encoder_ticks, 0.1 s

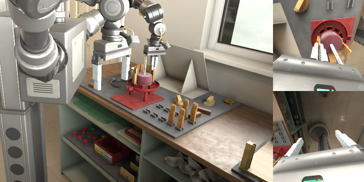R joints 161 51 -113 141 -79 52 -149, 300 -320 328, 0 0 -100, -58 -82 0, 110. L joints 131 42 -128 118 -69 22 -83, 464 321 183, 0 1 -100, -89 -45 0, 5. Torso joints 681. Base. Camera 363 -1053 598, 1 93 -38, 100 2 8
3877,2634,758,3654,1149,2643,353,110,3540,2524,597,3395,1259,2298,1108,5,681,0,0,2048

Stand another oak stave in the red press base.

3876,2634,758,3654,1149,2643,353,110,3540,2524,596,3394,1259,2298,1107,20,681,0,0,2048
